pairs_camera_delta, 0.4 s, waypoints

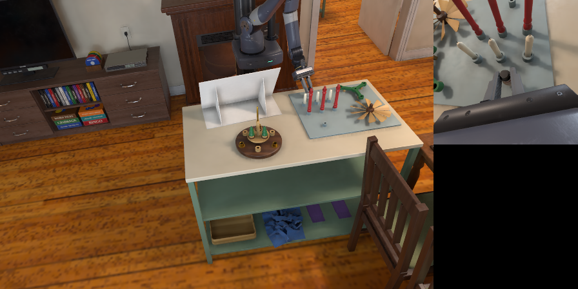R 515 -306 1829, 33 94 -5, -93 32 -20, 20. Base. Camera 1112, -11 -74 -67

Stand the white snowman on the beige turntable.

position x=-11 y=-32 z=-36 rotation rx=+0.1 ry=-0.2 rz=+0.2 grip=-20 | base forward=+0 left=+0 turn_left=+0.0
